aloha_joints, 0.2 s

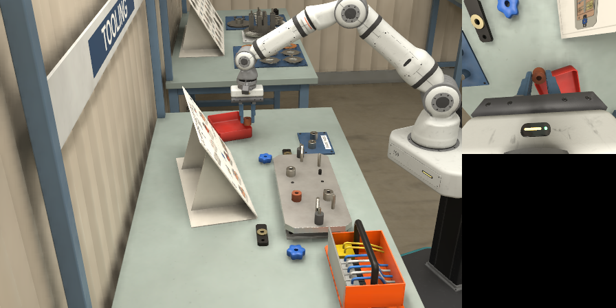R joints 35 43 80 0 57 77, 581 -358 101, 0 0 -100, 93 -36 0, 27. Torso joints 506. Camera 1286 1265 905, -32 -82 -47, -92 38 -3
[0.604, 0.750, 1.394, 0.005, 0.998, 1.336, 0.25, 0.506]

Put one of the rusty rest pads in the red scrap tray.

[0.664, 0.881, 1.179, -0.001, 1.076, 1.281, 0.00, 0.506]
